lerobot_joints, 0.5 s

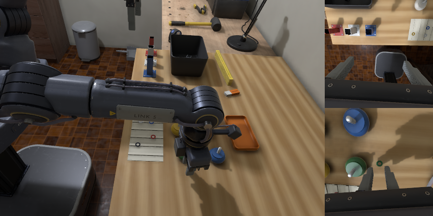R joints -2 78 7 18 -27 85 -8, 707 -183 36, 1 1 -100, 24 -97 0, 25. L joints -11 24 -3 77 -19 83 11, 500 223 252, 0 0 -100, 0 -100 0, 110. Torso joints 506. Camera 626 -492 551, -1 71 -70, 100 7 7
{"right_j1.pos": -1.7, "right_j2.pos": 78.4, "right_j3.pos": 7.0, "right_j4.pos": 17.8, "right_j5.pos": -26.6, "right_j6.pos": 84.6, "right_j7.pos": -8.2, "right_grip.pos": 23, "left_j1.pos": -11.2, "left_j2.pos": 23.6, "left_j3.pos": -3.1, "left_j4.pos": 77.3, "left_j5.pos": -18.8, "left_j6.pos": 82.5, "left_j7.pos": 11.3, "left_grip.pos": 100, "t1.pos": 506.0}

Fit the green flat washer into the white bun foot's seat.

{"right_j1.pos": -1.5, "right_j2.pos": 78.6, "right_j3.pos": 7.0, "right_j4.pos": 18.3, "right_j5.pos": -26.6, "right_j6.pos": 83.6, "right_j7.pos": -8.5, "right_grip.pos": 23, "left_j1.pos": -11.2, "left_j2.pos": 23.6, "left_j3.pos": -3.1, "left_j4.pos": 77.2, "left_j5.pos": -18.8, "left_j6.pos": 82.5, "left_j7.pos": 11.3, "left_grip.pos": 100, "t1.pos": 506.0}
